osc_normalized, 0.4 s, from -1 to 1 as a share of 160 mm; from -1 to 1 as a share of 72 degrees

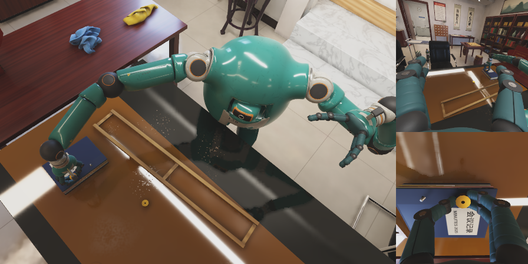R 468 -656 820, 0 0 -100, 83 -55 0, 18, tips 0 -18 145, 12 17 146, -12 18 146. L 390 173 1281, 58 -81 -7, -81 -58 6, 126, tips 0 75 145, 12 -74 147, -12 -74 147. Base. Camera 808 -193 1904, -51 1 -86, -14 99 9

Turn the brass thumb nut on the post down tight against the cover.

[0.006, 0.003, 0.000, -0.003, 0.002, -0.401, 0.96, 0.000, 0.000, 0.000, 0.000, 0.003, 0.006, 0.000, -0.006, -0.004, 0.000, 0.000, 0.000, 0.000, 0.000, 0.000, -1.00, 0.000, 0.000, 0.000, 0.000, 0.000, 0.000, 0.000, 0.000, 0.000, 0.000, 0.000, 0.000]
